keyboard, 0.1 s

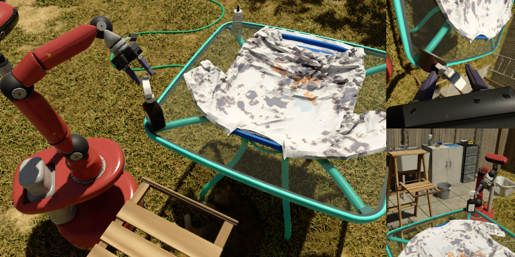R -234 714 855, 56 76 -32, 79 -61 -8, 60. Camera 1633, -6 77 64, 100 7 0

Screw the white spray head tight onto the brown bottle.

> d1 f2 s2 i1 q2 j3
